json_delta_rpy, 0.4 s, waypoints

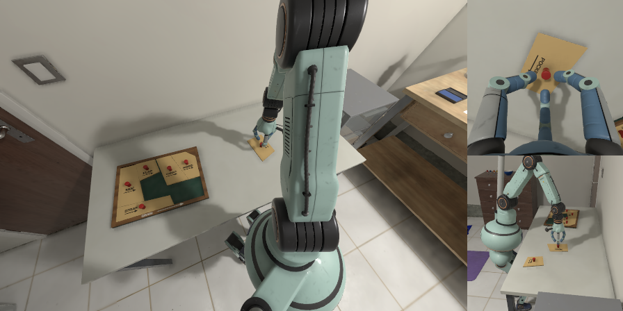R 285 -297 60, 1 -1 -100, 27 96 0, 33, tips 0 -25 146, 22 13 146, -21 12 146. Base. Camera 25 161 680, 40 -38 -83, -69 -72 0

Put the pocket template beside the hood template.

{"arm": {"position": {"x": 2.0, "y": 1.3, "z": -34.5}, "rotation": {"roll": 0.1, "pitch": 0.1, "yaw": 0.3}, "grip": 0.24, "thumb": {"thumb_x": 0.0, "thumb_y": -0.1, "thumb_z": 0.0}, "index": {"index_x": 0.1, "index_y": 0.0, "index_z": 0.3}, "middle": {"middle_x": -0.6, "middle_y": 0.5, "middle_z": -0.2}}}
